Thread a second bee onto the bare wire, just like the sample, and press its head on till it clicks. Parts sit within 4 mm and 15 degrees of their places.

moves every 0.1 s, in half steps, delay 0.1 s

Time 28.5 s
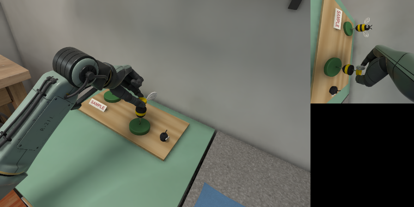C537 R497587370572568513483499599017t520528649i521577651m508553586r487548576e420590275

R500506500
R500512500
R500514500
R500516500
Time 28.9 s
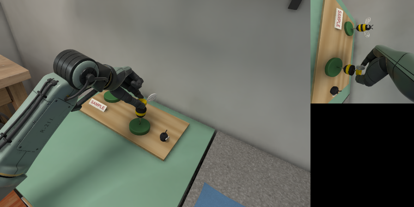C537 R497589370572568513483499599017t520528649i521577651m508553586r487548576e420590275

R500518500
R500516500
R500510500
R500506500
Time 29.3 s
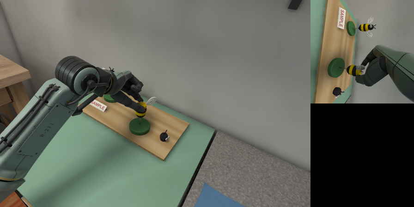C537 R497593370572568513483499599017t520529649i521577651m508553586r487548576e419591273

hold
hold
R500500500t500501500i500499499
R500498500i500499500
R500496500t500499500i500501500
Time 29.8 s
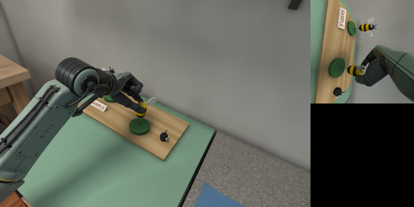C537 R497593370572568513483499599017t520528649i521576651m508553586r487548576e419592273

R500496500
R500496500t500499500i500501500
R500494500t500499500i499502500
R501484497t500497500i499504500
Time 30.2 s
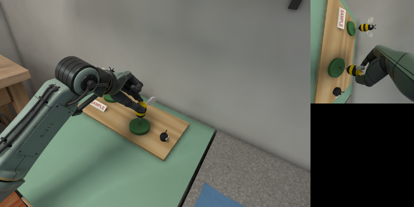C537 R497592370572568513483499599019t520527649i521578651m508553586r487548576e419591273

R506472491501496502500t500494500i499508500m500500501r500500501
R519462478501488504500t500491500i499512499m500500502r500500502
R531462460497482507500t500490500i499512499m500500502r500500503
R544480447496474508500m500500502
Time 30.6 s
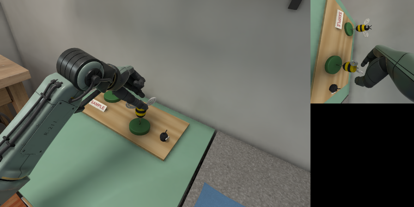C537 R500586367570569517477499597031t520520649i520588650m508553588r487548578e422590274

R551500440497470509500t500498500
R553522446495468511500t500501500i500501500
R549538458495468511500t500503500
R542550473495470511500t500503500
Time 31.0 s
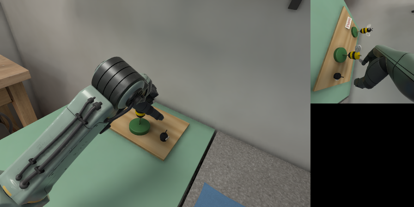C537 R510587356560574530455500589037t520516649i519593650m508553589r487548579e433587269

R534554487494472509500
R528556496494474506500
R524554504496478505500
R518548505496484505500
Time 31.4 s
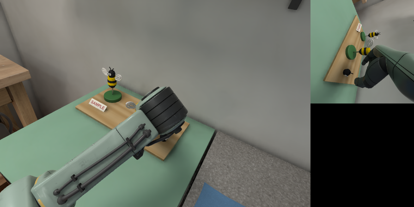C537 R517600354548579539437500578035t520519649i519593650m508553589r487548579e443582267

R513542506498488504500
R511532505498492501500
R508522504498496501500
R502510503
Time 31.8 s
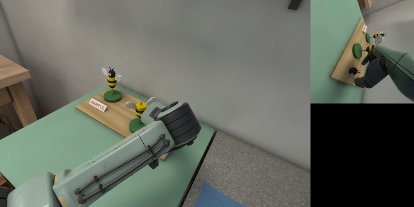C537 R520609355543581541431500572035t520519649i519593650m508553589r487548579e447578269

hold
hold
hold
R502512503t500503500i500497500
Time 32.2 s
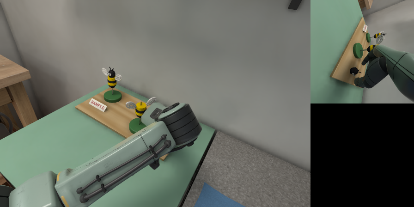C537 R520609355542581541431500572035t520519649i519593650m508553589r487548579e448578269

R506522506t500505500i500495500
R506522506i500495500
R503518505t500504500i500495500
R502514503t500504500i500495500
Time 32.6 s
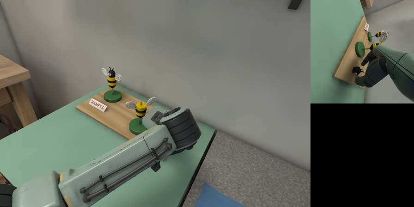C537 R521614356542581541431500572029t520523649i520589650m508553589r487548579e448577269

R502510503t499504500i500495500
Rt499504500i500495500
Rt500505500i501495500
Rt500505500i500495500
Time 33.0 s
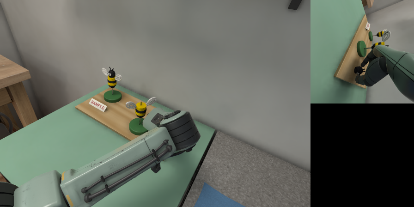C537 R521615357542581541431500572021t519528649i520583650m508553589r487548579e449577270

Rt500505500i500495500
R500500500t500505500i500495500
Rt500505500i501495500
Rt500502499i500498499
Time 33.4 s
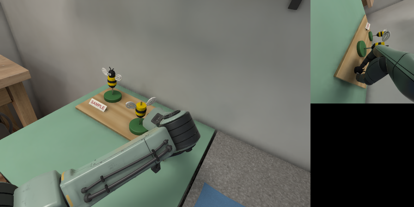C537 R521615357542581541431500572014t519532649i520579650m508553589r487548579e449577270

Rm500500498r500500498
Rm500499500
Ri500499500
Rm500500501
Rm500500501
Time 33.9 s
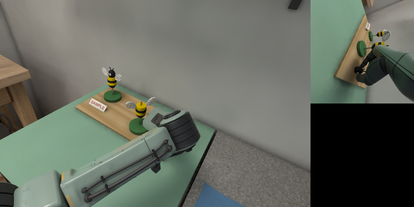C537 R521615357542581541431500572013t519533649i520578650m508552589r487548578e449577270

hold
hold
hold
hold
hold
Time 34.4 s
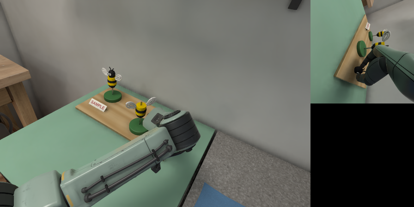C537 R521615357542581541431500572013t519533648i520579650m508552590r487548578e449577270

hold
R496484498m499498504
R492466496
R487450494m500498504
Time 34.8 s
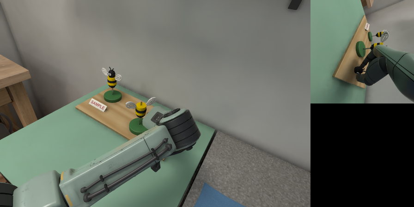C537 R521613357542581541431500572013t519533648i520579650m507551592r487548578e448577270

R482438498m500498504
R480424506500506500500m500498504
R477416513500512500500m500498504
R473418518501520502500
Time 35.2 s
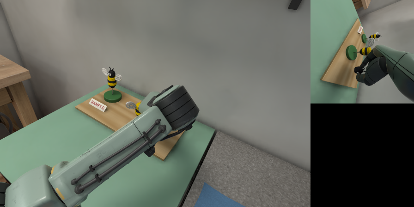C537 R517598357544581540433500574011t519533648i520578650m507548597r487548577e447578270

R472428523501528502500
R470440524500532500500
R469450525500530500500
R462468530502526499500
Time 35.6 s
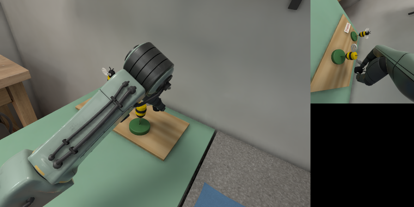C537 R510583361551581529451499587011t519533648i520578650m508547599r487548577e443578274

R457486533502522499500
R459502529500516500500
R465510523500508500500
R472514516
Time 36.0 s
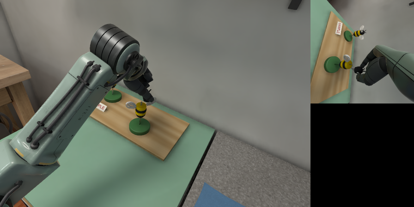C537 R502580367555581522464499593011t519533648i520578650m508547599r487548577e436581279

R481514510
R489508505
hold
hold
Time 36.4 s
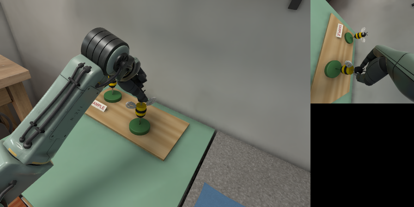C537 R498582369555581522465499593011t519533648i520578650m508547599r487548577e433583279

hold
R502502499503498501500
R503506501
R500508500
R500506500
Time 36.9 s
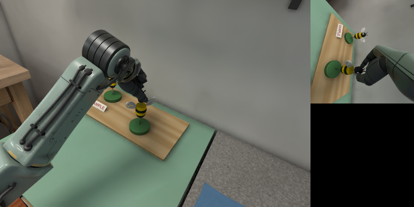C537 R498583369555580523464498593011t519533648i520578650m508547599r487548577e433583278

R500506500
R500506500
R500504500
R500504500
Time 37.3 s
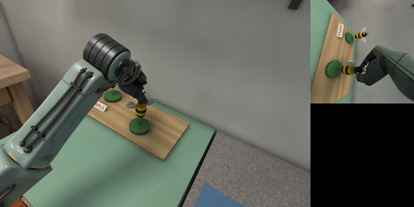C537 R498584369555581523464498593011t519533648i520578650m508547599r487548577e432583278

hold
hold
hold
Rm500499505
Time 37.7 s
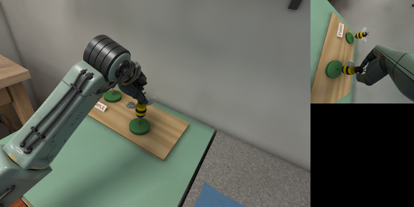C537 R498585369555580523464498593011t519533648i520578650m508547599r487548577e432584278

hold
Rm500499505
Rm500499505
Rm500499505
Rm500499505
hold
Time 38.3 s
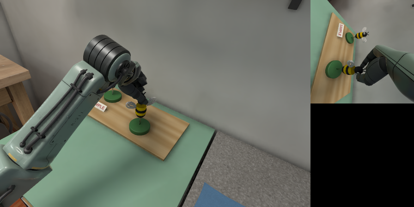C537 R498585369555580523464498593009t519533648i520578650m508545608r487548577e432584278

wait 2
Rm499500505
hold
Rm500500505
Rm500500505
Rm500500505
Rm500501505
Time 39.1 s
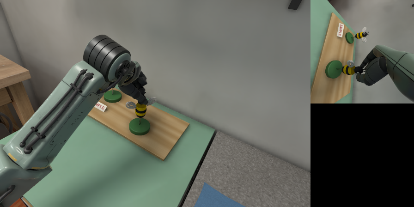C537 R498585369555580523464498593009t519533648i520578650m507544618r487548577e432584278

hold
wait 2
R498502501
R498506501
R500510500
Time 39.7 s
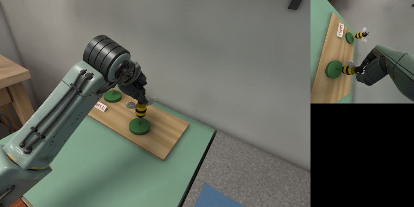C537 R498585369555580523464498593009t519533648i520578650m507545622r487548577e432584278

R500510500
R500510500
R500510500m499501505
R500512500
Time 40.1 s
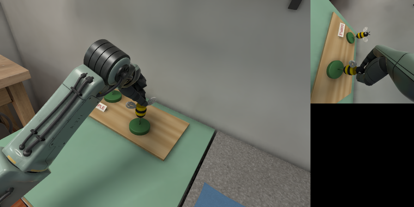C537 R498587369555580523464498593009t519533648i520578650m507545622r487548577e431584277

R500514500m499501505
R500514500m500502505
R500516500m500503506
R500518500m500504507
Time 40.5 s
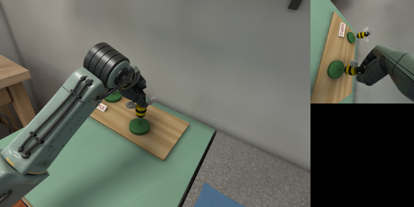C537 R498588369555580524464497593010t519532648i521578650m507544625r487548577e431585276

R500522500m500505507
R500526500
R502522499
R503524501m499502499
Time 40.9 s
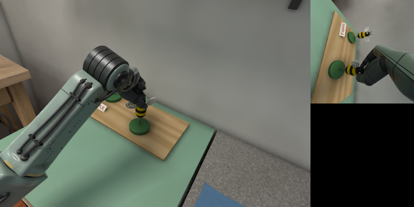C537 R498590369555580524464497593010t519532648i520579650m507545627r487548577e430585276

Rm499503498
hold
Rm499505503
Rm500506508
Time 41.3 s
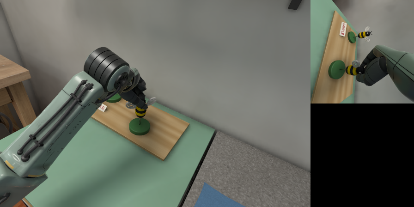C537 R498590369555580524464497593010t519532648i521579650m507545621r487548577e430586276

R500514500m500505508
R500510500
R501506502
R501502502
